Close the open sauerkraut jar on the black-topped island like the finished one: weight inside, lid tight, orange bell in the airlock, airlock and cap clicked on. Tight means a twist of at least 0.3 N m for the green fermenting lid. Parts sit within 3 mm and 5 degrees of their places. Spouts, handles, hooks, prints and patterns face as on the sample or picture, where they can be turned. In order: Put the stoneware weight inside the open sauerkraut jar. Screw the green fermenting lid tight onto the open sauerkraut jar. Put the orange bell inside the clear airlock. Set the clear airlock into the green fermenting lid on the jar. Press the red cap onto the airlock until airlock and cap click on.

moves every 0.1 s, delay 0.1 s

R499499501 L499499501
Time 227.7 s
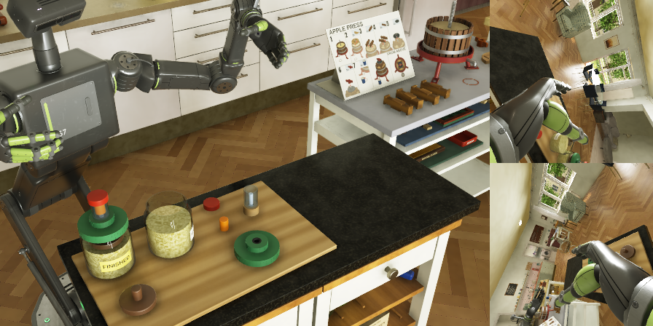C534 R401620471578489562562530427096t515488623i521606624m504606625r487607622l472604602e311684475 L509625573474496403413457525096t515512623i521394624m504394625r487393622l472396602e477684655

R499496501 L499496501
R499489501e500490500 L499489501e500490500
R498481500e500482500 L499480501e500482500
R498475500e501477500 L499475501e501477499
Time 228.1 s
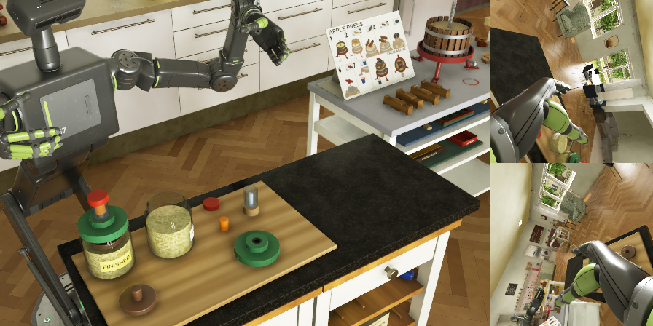C534 R401617471578489562562530427096t515488623i521606624m504606625r487607622l472604602e311683474 L509622574474496403413457525096t515512623i521394624m504394625r487393622l472396602e477682655

R499475500e502477499 L499475500e501477499
R499477501e501478500 L498477500e500478500
R499484501e497483502 L498483501e498483502
R499492501 L499492501
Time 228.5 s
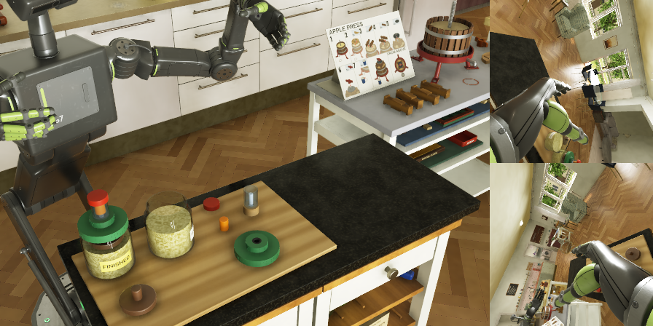C534 R401607471578489562562530427096t515488623i521606624m504606625r487607622l472604602e311672474 L509612574474496403413457525096t515512623i521394624m504394625r487393622l472396602e477672655

hold
hold
hold
hold
